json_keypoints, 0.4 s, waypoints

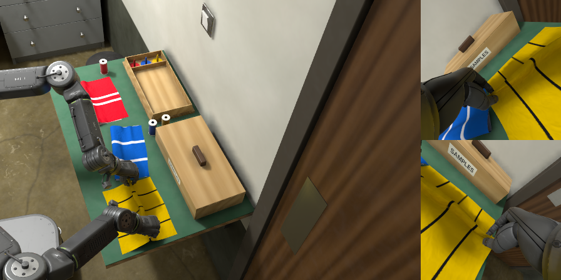R 572 -278 43, 1 0 -100, 99 14 1, 0, tips 13 29 104, 14 41 103, 6 38 53, -8 36 47, -18 35 43. L 543 -82 42, 0 0 -100, -99 -14 0, 0, tips 14 -34 103, 14 -46 104, 5 -37 53, -8 -36 47, -18 -35 43. Base. Camera 455 -907 1335, 25 58 -78, 96 -27 11
{"right": {"points": [570.9, -278.4, 163.3, 561.7, -279.9, 43.2, 581.5, -277.0, 43.3], "thumb": [12.7, 28.8, 103.6], "index": [14.5, 41.3, 103.1], "middle": [5.7, 37.6, 52.9], "ring": [-8.4, 35.6, 47.3], "little": [-18.2, 34.7, 42.6]}, "left": {"points": [542.7, -81.6, 161.7, 533.0, -82.9, 41.7, 552.8, -80.1, 41.7], "thumb": [13.9, -34.3, 103.1], "index": [14.3, -46.4, 104.4], "middle": [5.4, -37.5, 52.5], "ring": [-8.1, -35.8, 46.9], "little": [-18.4, -35.3, 42.7]}, "base": [0.0, 0.0, 0.000]}

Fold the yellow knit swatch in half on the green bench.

{"right": {"points": [590.2, -275.1, 251.0, 586.9, -275.6, 130.6, 606.6, -272.8, 131.7], "thumb": [14.1, 40.7, 99.5], "index": [15.5, 33.6, 99.8], "middle": [5.7, 37.6, 52.8], "ring": [-8.9, 35.1, 47.0], "little": [-17.7, 34.0, 43.1]}, "left": {"points": [561.7, -78.9, 250.6, 557.6, -79.3, 130.2, 577.8, -76.5, 131.3], "thumb": [14.4, -43.8, 99.3], "index": [15.7, -37.0, 100.8], "middle": [5.4, -37.6, 52.5], "ring": [-8.2, -36.0, 46.7], "little": [-18.0, -34.5, 43.3]}}
